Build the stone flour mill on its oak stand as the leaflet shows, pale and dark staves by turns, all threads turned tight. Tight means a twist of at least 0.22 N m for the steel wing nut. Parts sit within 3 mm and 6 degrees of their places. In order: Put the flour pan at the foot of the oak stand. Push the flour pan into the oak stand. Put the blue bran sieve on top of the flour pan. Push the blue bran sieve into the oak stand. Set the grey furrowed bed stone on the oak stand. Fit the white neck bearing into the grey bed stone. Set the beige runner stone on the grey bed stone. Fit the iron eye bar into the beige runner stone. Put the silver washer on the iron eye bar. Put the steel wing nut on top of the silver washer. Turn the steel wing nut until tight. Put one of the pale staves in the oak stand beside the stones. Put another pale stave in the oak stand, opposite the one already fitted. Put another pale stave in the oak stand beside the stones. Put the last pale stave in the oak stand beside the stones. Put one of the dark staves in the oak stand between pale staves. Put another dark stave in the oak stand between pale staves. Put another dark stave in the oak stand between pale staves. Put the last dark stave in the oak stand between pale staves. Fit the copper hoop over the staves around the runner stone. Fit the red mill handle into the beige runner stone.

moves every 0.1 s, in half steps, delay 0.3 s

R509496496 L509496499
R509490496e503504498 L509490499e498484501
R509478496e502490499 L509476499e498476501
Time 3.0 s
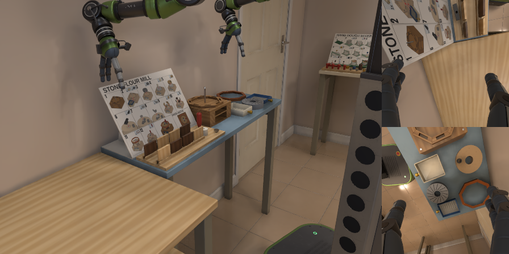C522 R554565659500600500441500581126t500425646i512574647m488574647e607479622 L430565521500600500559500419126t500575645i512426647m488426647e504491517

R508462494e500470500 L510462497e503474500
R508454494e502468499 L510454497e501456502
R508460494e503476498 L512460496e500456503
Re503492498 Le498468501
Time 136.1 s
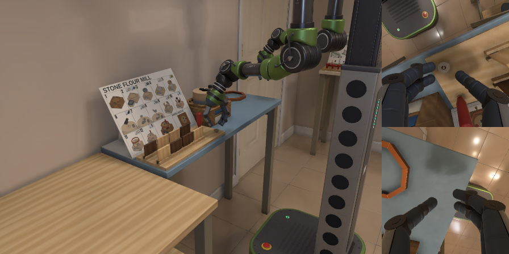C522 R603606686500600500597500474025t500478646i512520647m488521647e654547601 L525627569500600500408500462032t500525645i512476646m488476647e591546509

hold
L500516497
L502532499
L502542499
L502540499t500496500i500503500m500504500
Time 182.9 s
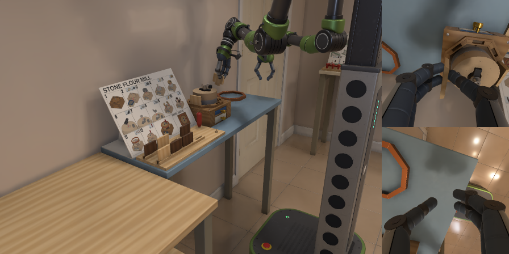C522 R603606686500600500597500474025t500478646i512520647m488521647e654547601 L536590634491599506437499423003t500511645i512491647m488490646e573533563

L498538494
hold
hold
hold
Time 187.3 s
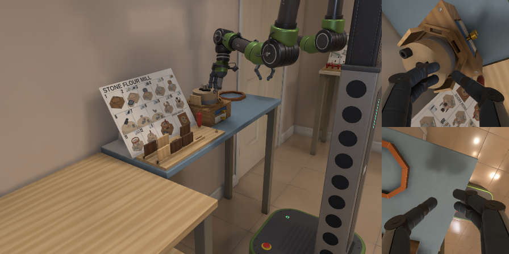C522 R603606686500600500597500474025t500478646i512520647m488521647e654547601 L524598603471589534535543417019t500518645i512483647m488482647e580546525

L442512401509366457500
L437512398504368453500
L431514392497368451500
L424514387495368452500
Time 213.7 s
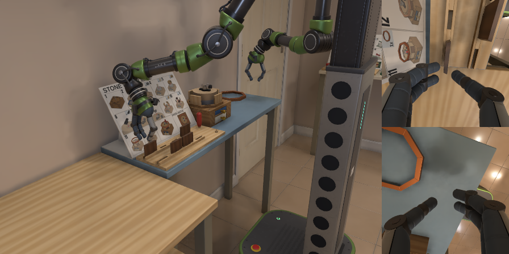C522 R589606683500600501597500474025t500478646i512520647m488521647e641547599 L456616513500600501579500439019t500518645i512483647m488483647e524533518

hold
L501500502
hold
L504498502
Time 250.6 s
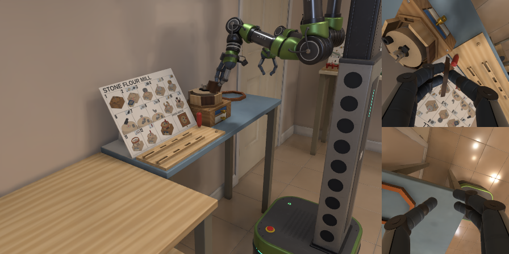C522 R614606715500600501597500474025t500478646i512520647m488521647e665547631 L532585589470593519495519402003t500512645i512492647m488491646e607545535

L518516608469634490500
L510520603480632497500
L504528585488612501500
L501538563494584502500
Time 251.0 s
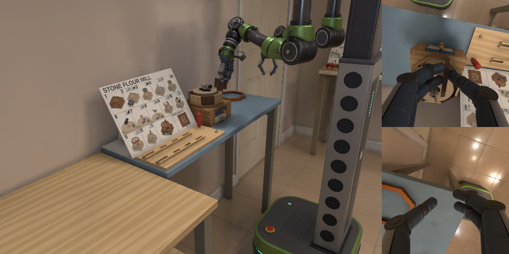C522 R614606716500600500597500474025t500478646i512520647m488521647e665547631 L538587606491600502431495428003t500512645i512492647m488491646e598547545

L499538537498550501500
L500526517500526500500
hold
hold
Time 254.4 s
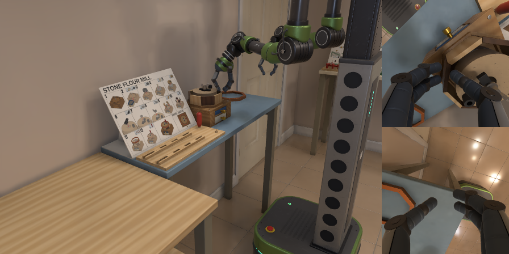C522 R614606715500600500597500474025t500478646i512520647m488521647e665547631 L536601620491600502402492484013t500516646i512485647m488487646e598547545

hold
hold
hold
L500498497
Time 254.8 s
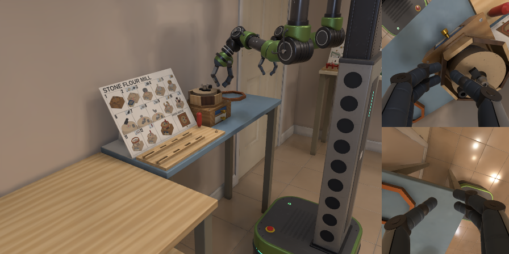C522 R614606715500600500597500474025t500478646i512520647m488521647e665547631 L536595620491600502402492484013t500516646i512485647m488486646e598547545

hold
hold
hold
hold
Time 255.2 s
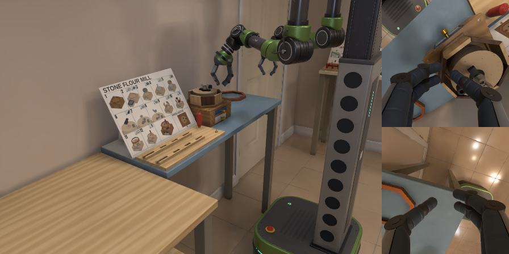C522 R614606715500600500597500474025t500478646i512520647m488521647e665547631 L535594620491600502402492484013t500516646i512485647m488486646e598547545

hold
R498500497 L498500494t500501500i500499500m500499500
R480508492501500504500 L486504473502494499500t500509500i500491500m500490500
R457520484503500508500 L467510447500490497500t500511500i500489500m500488500
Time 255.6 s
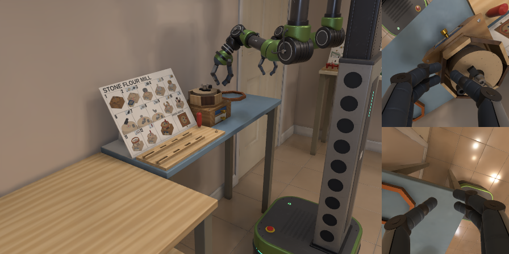C522 R614606715500600500597500474025t500478646i512520647m488521647e665547631 L535594620491600502402492484013t500516646i512485647m488486646e598547545

R427534476504500512500 L446518413502484496500
R404546468504500517500 L428524389501480494500
R388552464506500518500 L418526372501476494500
R382556461505500521500 L415528367501474494500
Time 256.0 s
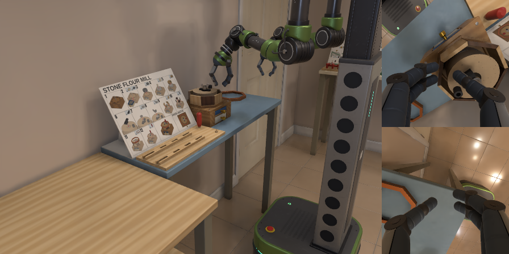C522 R610608714498600501597502474025t500478646i512520647m488521647e665547631 L532595615492600502402493480030t500524646i512477647m488477646e599546543

R385558462505500521500 L414528365499474496500
R394558465504500519500 L414528365499476496500
R423558474505500514500 L415528367498476494500
R454554484 L417526370498476497500
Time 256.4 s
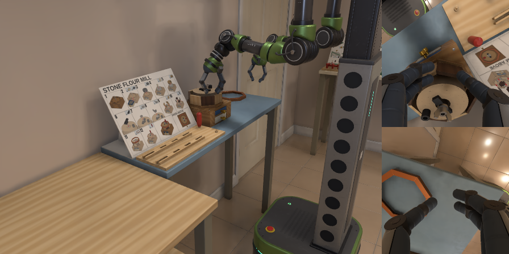C522 R592616709488599504596512474025t500478646i512520647m488521647e664547634 L519599595496600502405497468036t500527646i512474647m488474646e603546542

R480540492502500506500 L430522388498480497500
L446518411498484497500
L466510446
hold
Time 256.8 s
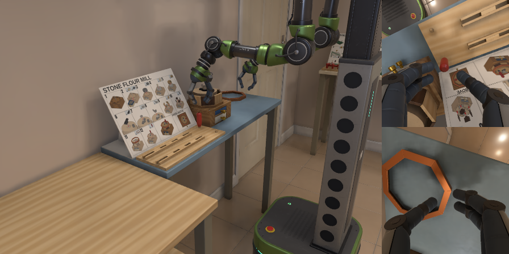C522 R579626705481598506595519475025t500478646i512520647m488521647e661546637 L506604574499600502411500455036t500527646i512474647m488474646e600547545

L496500491498498501500
hold
hold
hold
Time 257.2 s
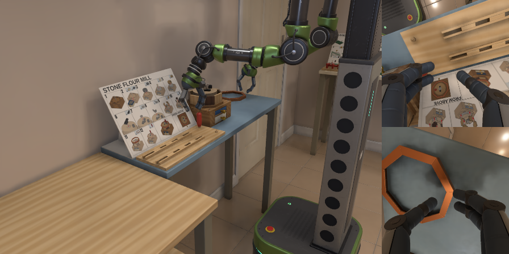C522 R578628705480598506595521475025t500478646i512520647m488521647e661546637 L500606565501600501413501450036t500527646i512474647m488474646e597547546

R501518502
R502536503
R503548505
R502546503
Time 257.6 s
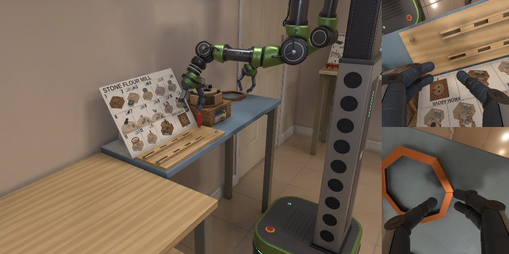C522 R578628705480598506595521475025t500478646i512520647m488521647e661546638 L500606564500600500413501450036t500527646i512474647m488474646e597547546

R503532500
hold
R502504499
Rt500505500i500496500m500496500
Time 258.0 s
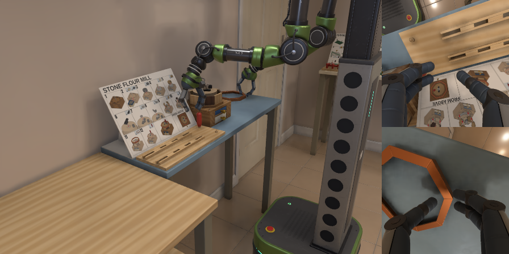C522 R579635705480598505595521475025t500478646i512520647m488521647e658546640 L500606564500600500413501450036t500527646i512474647m488474646e597547546

Ri500495500m500495500
Rt500506500i500495500m500495500
Rt500506500i500495500m500495500
Rt500506500i500495500m500495500
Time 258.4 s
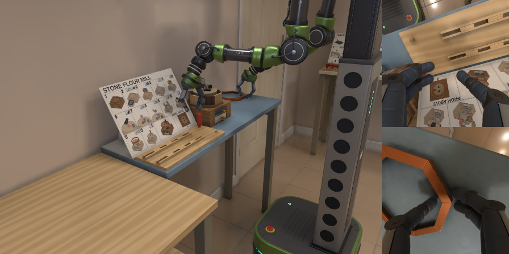C522 R579636705480598506595521475021t500480646i512519647m488519647e658546641 L500606564500600500413500450036t500527646i512474647m488474646e597547546

Rt500506500i500495500m500495500
Rt500507497i500495498m500495498
Rt500519489i500485493m500485493
R502500499t500530480i500476487m500476487
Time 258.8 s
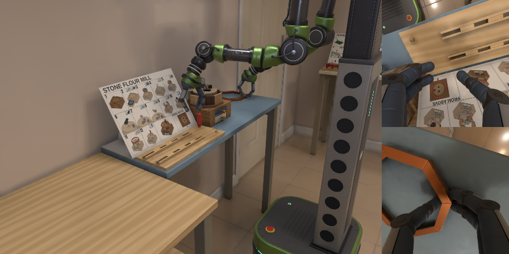C522 R579636705480598506595521475010t500486646i512514647m488514647e658546641 L500606565500600500413501450036t500527646i512474647m488474646e597547546

Rt500532478i500473486m500473486
Ri500474486
Rt500526484i500478489m500478489
R502492499t500522489i500481492m500482492
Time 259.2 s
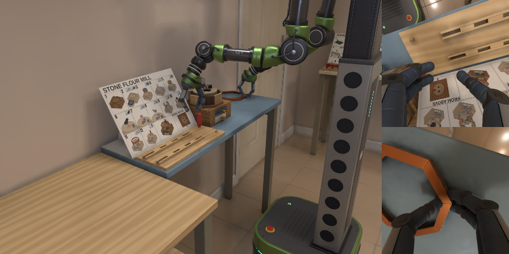C522 R579637705480598505595520475006t500489644i512512646m488513646e658546641 L500606565500600500413501450036t500527646i512474647m488474646e597547546

R502470499500498500500t500522488
R498444494
R487416478500492500500
R474398457500488500500t500524486i500480490m500481491
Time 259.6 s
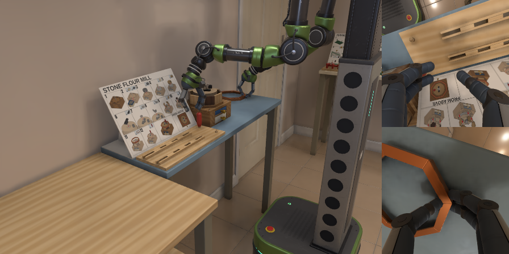C522 R579636705481598505595520475007t500488645i512512646m488513646e658546640 L500606564500600500413500450036t500527646i512474647m488474646e597547546

R464388439500482500500t500527484i500477489m500478490
R459386431500480500500t500530481i500475487m500476488
R456386428500478500500t500531480i500474486m500474487
R456388428500478500500
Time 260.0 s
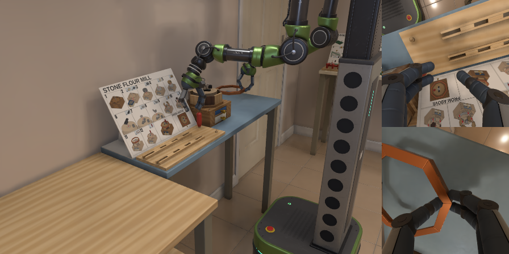C522 R575621700481598504596519480006t500489644i512512646m488512646e662547636 L500606565500600500413500450036t500527646i512474647m488474646e597547546

R454392425498476501500
R450398420498474501500
R445412409498472501500
R439426401498470501500
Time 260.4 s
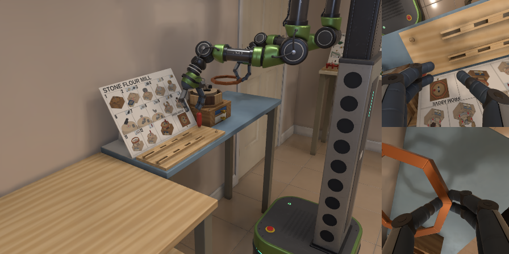C522 R568603688482598502598519493006t500489644i512512646m488512646e665547634 L500606564500600500413501450036t500527646i512474647m488474646e597547546

R433448393498466501500
R431464389498464501500
R430476385498464501500
R429482383500464503500
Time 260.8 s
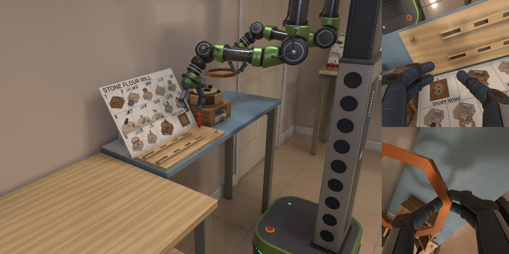C522 R558591673482598499598518509006t500489644i512512646m488512646e662547635 L500606564500600500413500450036t500527646i512474647m488474646e597547546

R428484382498464504500
R428486382498464504500
R429490383498464504500
R433498393498466504500
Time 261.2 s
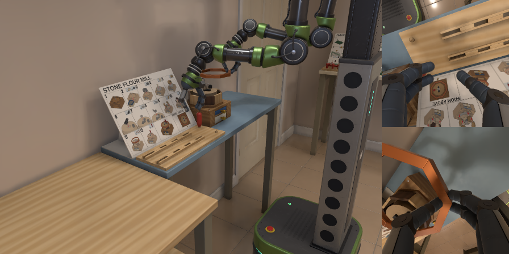C522 R546587654482598495594518529006t500489644i512512646m488512646e655546637 L500606564500600500413500450036t500527646i512474647m488474646e597547546

R449522418498474504500
R469548446498482504500 L503498500
R486566473
R497566490
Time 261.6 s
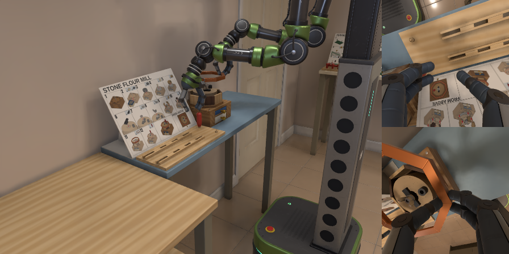C522 R535587636483598491587519546006t500489644i512512646m488512646e645545637 L500606564500600500413501450036t500527646i512474647m488474646e597547546

R502546499
hold
hold
hold
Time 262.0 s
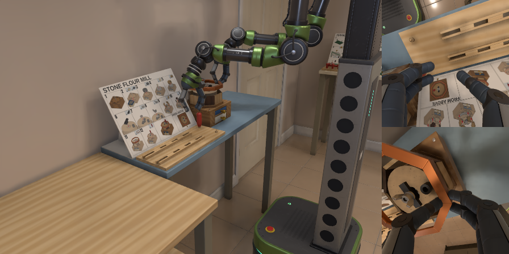C522 R533598633482598490585520549006t500489644i512512646m488512646e644544637 L500606564500600500413501450036t500527646i512474647m488474646e597547546

hold
hold
hold
hold
R506496501
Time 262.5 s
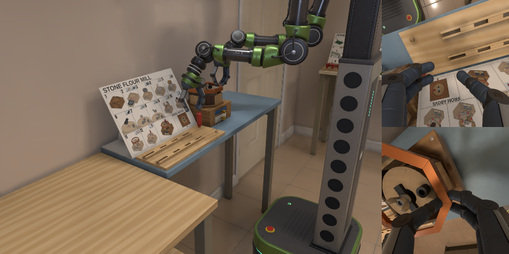C522 R533599633482598490585520549006t500489644i512512646m488512646e644544637 L500606564500600500413501450036t500527646i512474647m488474646e597547546

hold
hold
R503498500
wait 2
R500504497502498499500
R499512496502498496500
R499516496
R499516498
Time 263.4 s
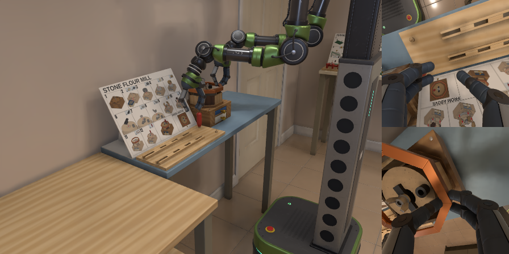C522 R533599633482598490585520549006t500489644i512512646m488512646e644544637 L500606564500600500413501450036t500527646i512474647m488474646e597547546

R502514499
R503512500
R503508500
hold
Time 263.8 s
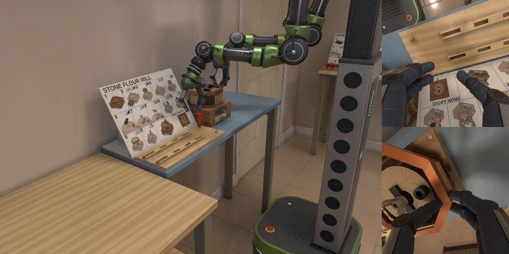C522 R533602633485598491585518550006t500489644i512512646m488512646e642544637 L500606564500600500413501450036t500527646i512474647m488474646e597547546

hold
hold
hold
R503502500502500499500t500516492i500486494m500486494
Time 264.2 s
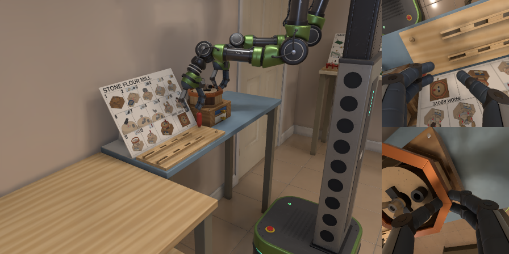C522 R533603633484598491585518550006t500489644i512512646m488512646e642544637 L500606564500600500413501450036t500527646i512474647m488474646e597547546

R503500500t500499500i500499500m500499500
R503498500t500499500i500501500m500501500
hold
R500492500t500499500i500501500m500501500
R499488498m500499500
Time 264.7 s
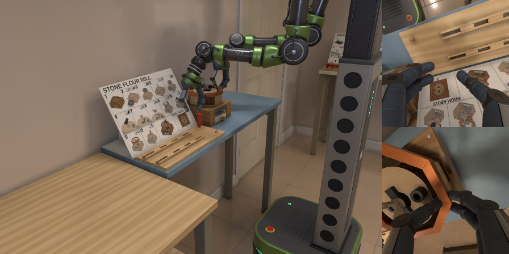C522 R533603633485599492585517550008t500487644i512513646m488513646e642544637 L500606564500600500413501450036t500527646i512474647m488474646e597547546

R499478498t500497500i500503500m500502500
R502474499t500497500
R503478500m500502499
Ri500500499
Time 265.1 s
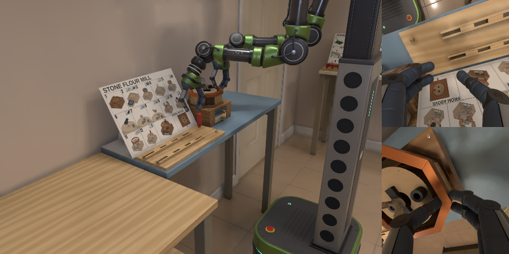C522 R533602633485599492585517550011t500486645i512515646m488515647e642544637 L500606565500600500413501450036t500527646i512474647m488474646e597547546

Rt500498500i500501500
Rt500498501m500500501
Rt500498501m500500501
hold
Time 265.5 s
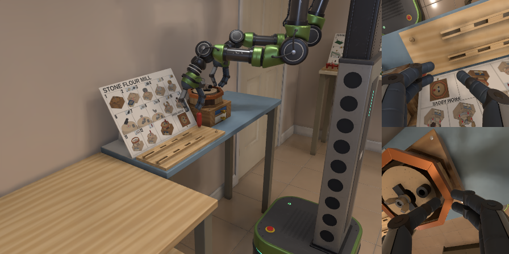C522 R533599633485599492585517550016t500484645i512517646m488517646e642544637 L500606564500600500413501450036t500527646i512474647m488474646e597547546

Rt500499500
hold
R502496499
R502480499
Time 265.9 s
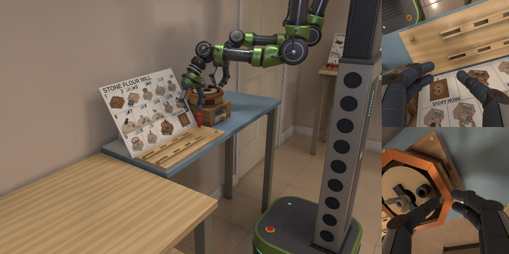C522 R533599633485599492585517550019t500482645i512518646m488518647e642544637 L500606564500600500413501450036t500527646i512474647m488474646e597547546

R499456498500498500500
R482446488503488498500
R460450475509474491500
R436466462512460486500
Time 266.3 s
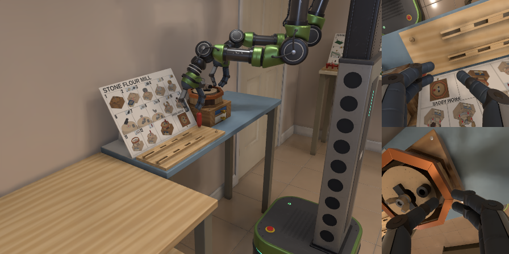C522 R532598633485599492585517550019t500481645i512518646m488518647e642544637 L500606564500600500413501450036t500527646i512474647m488474646e597547546

R423482454514452482500
R424492456514452482500
R435496460511458485500
R459496473506472488500
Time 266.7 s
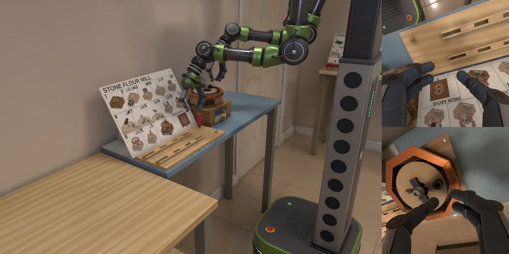C522 R526591629491599495577511563019t500481645i512518646m488518647e628539636 L500606564500600500413500450036t500527646i512474647m488474646e597547546

hold
R497496495
R503498500500498500500
R503498500
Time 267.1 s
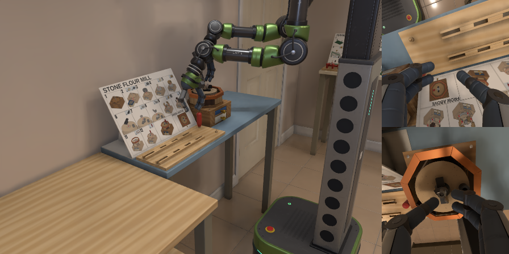C522 R515590623500600500562500578019t500481645i512518646m488518647e613531635 L499606564500600500413501450036t500527646i512474647m488474646e597547546

hold
Rt500493500i500507500m500507500
Rt500485500i500516500m500516500
Rt500478500i500523500m500523500
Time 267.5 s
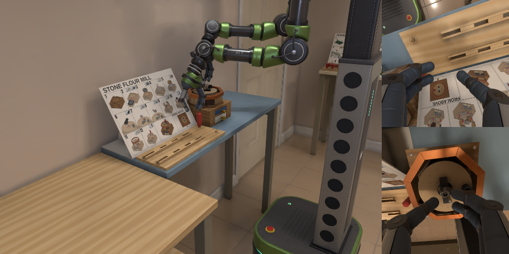C522 R515590622501600500561500579019t500481645i512518646m488518647e612531635 L500606564500600500413501450036t500527646i512474647m488474646e597547546

Rt500475500i500526500m500526500
Rt500473500i500527500m500527500
Rt500473500i500527500m500527500
Rt500477500i500523500m500525499
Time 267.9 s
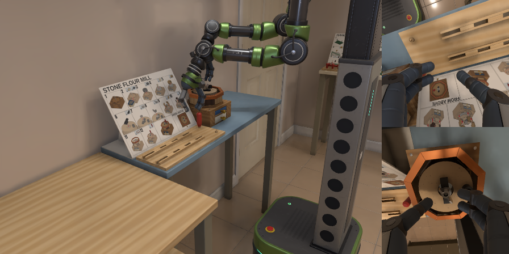C522 R515590622501600500561500579055t500463646i512535647m488535647e612531635 L500606564500600501413501450036t500527646i512474647m488474646e597547546

R503498500i500515500m500517499
Rt500491499i500509499
hold
R503508500i500502500
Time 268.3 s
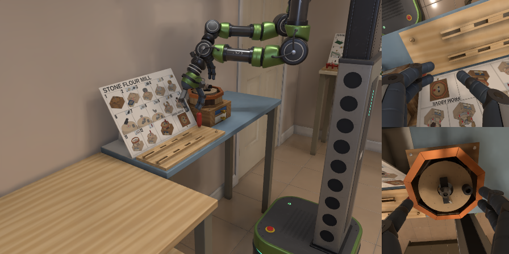C522 R515590622501600500561500579120t500431646i512568647m488569647e612531635 L500606564500600500413501450036t500527646i512474647m488474646e597547546

R503532500
R503552500
R503558500
R503550500
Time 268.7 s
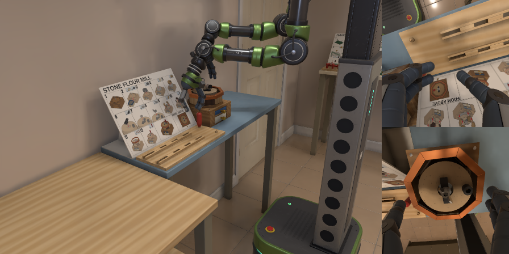C522 R515591622501600500561500579126t500425645i512574646m488574647e612531635 L500606564500600500413501450036t500527646i512474647m488474646e597547546

R504538499
R504526499
R506516501
R503502500
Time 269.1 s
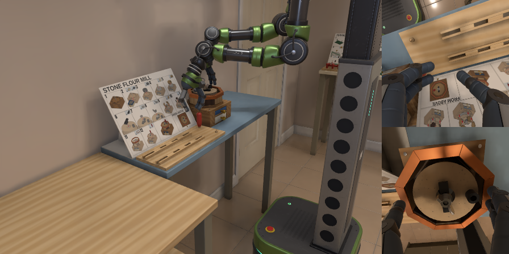C522 R515600622501600500561500579126t500425645i512574647m488574647e611530635 L500606564500600500413501450036t500527646i512474647m488474646e597547546

R504488502
R504476502
R503468500
R503470500
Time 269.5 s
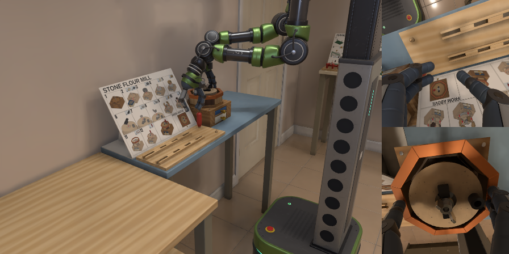C522 R515602622501600500561500579126t500425645i512574647m488574647e611530635 L500606564500600500413501450036t500527646i512474647m488474646e597547546

R504478499
hold
R503494500
hold
